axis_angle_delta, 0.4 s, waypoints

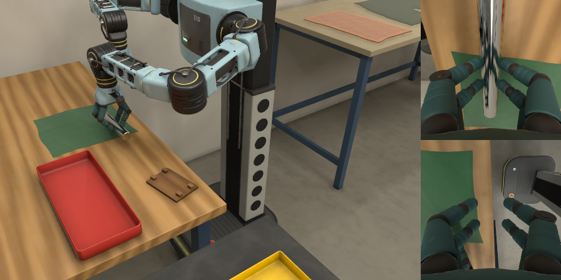R 343 -113 92, 0 0 -100, -100 0 0, 35, tips 19 -26 131, 19 25 131, -19 25 131, -19 -25 131. L 445 45 49, 0 0 -100, 100 9 0, 20, tips 19 18 129, 19 -19 130, -19 -19 131, -19 18 130. Base. Camera 745 1112 685, -44 -71 -55, -85 53 0

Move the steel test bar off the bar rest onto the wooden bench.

right position: 0.0 0.0 0.0; gripper: 3.5; thumb: 0.0 0.0 0.0; index: 0.0 0.0 0.0; middle: 0.0 0.0 0.0; ring: 0.0 0.0 0.0
left position: -0.8 -0.5 0.6; rotation: 0.00 0.02 -1.00 5.2; gripper: 0.6; thumb: 0.0 -2.8 -1.5; index: 0.0 4.4 -3.2; middle: 0.0 4.4 -3.3; ring: 0.0 -4.2 -3.0
